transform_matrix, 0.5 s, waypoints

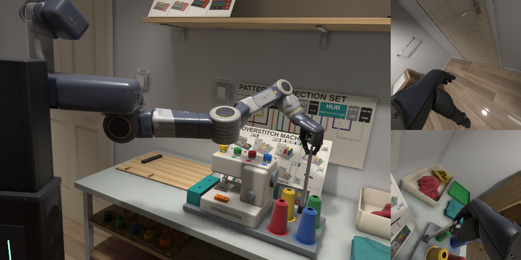R 206 -835 270, -6 -8 -99, -53 -84 10, 0, tips 15 36 124, 16 57 125, 7 45 63, -10 43 56, -22 42 51. L 489 269 251, 0 0 -100, -86 -50 0, 96, tips 15 12 123, 21 -106 124, 4 -106 125, -13 -107 122, -28 -104 102. Base. Camera -779 -423 579, 97 0 -25, 1 -100 6
right matrix: 0.844 -0.533 -0.062 0.206 -0.536 -0.840 -0.082 -0.835 -0.008 0.103 -0.995 0.270; gripper: 0.000; thumb: 0.015 0.036 0.124; index: 0.016 0.057 0.125; middle: 0.007 0.045 0.063; ring: -0.010 0.043 0.056; little: -0.022 0.042 0.051
left matrix: 0.502 -0.865 0.000 0.489 -0.865 -0.502 0.001 0.269 0.000 -0.001 -1.000 0.251; gripper: 0.096; thumb: 0.015 0.012 0.123; index: 0.021 -0.106 0.124; middle: 0.004 -0.106 0.125; ring: -0.013 -0.107 0.122; little: -0.028 -0.104 0.102
base: 0.000 0.000 0.000

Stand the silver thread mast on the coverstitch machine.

right matrix: 0.844 -0.532 -0.067 0.206 -0.536 -0.841 -0.077 -0.835 -0.015 0.101 -0.995 0.266; thumb: 0.017 0.054 0.117; index: 0.019 0.040 0.117; middle: 0.006 0.045 0.064; little: -0.022 0.042 0.052
left matrix: 0.502 -0.865 0.000 0.488 -0.865 -0.502 0.000 0.269 0.000 0.000 -1.000 0.252
